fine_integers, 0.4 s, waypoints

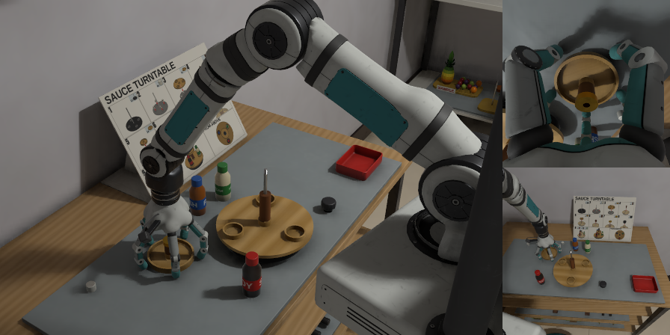R 610 165 28, 0 0 -100, 88 -48 0, 115, tips 0 -65 147, 62 -20 147, 39 53 147, -38 53 147, -62 -20 147. Base. Camera -256 758 931, 60 -58 -55, -70 -72 0
60963,16507,2782,26988,16081,47,11491,0,-6536,14668,6228,-2027,14656,3875,5309,14657,-3819,5294,14660,-6231,-2037,14662,0,0,0

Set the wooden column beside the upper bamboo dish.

60922,16449,4871,27055,15961,24,11299,0,-6244,14667,6043,-1932,14654,3786,5225,14654,-3719,5094,14660,-6035,-2019,14662,-11,-25,-1
